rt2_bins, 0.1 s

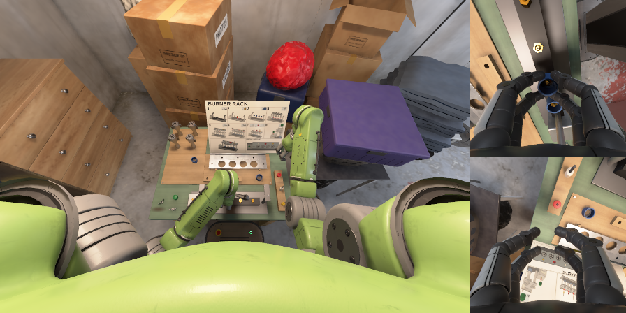R 455 -247 154, 0 0 -100, -35 94 0, 22, tips 19 -19 146, 18 19 147, -18 19 147, -18 -19 146. L 262 32 67, 0 0 -100, -96 27 0, 7, tips 19 11 146, 18 -12 145, -18 -10 146, -18 10 146. Base. Head 0 62. Camera 96 -1 813, 47 0 -88, 0 -100 0

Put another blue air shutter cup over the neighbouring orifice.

0 128 128 128 128 128 128 211 128 128 128 128 128 128 128 128 128 128 128 128 128 128 127 128 128 128 255 128 128 128 128 128 128 128 128 128 128 128 128 128 128 128 128 128
